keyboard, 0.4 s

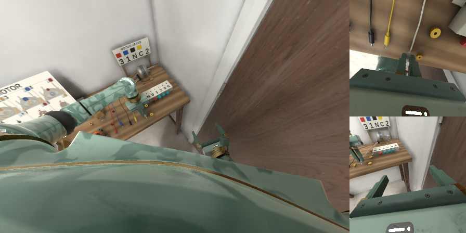R 151 542 193, -24 34 91, 94 -15 31, 110. L -187 630 327, 18 96 -21, 81 -2 59, 10. Base. Camera 673, 0 90 44, 100 0 0

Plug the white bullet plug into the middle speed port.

L> d3 r50 w18 i13 e1 j8 x10
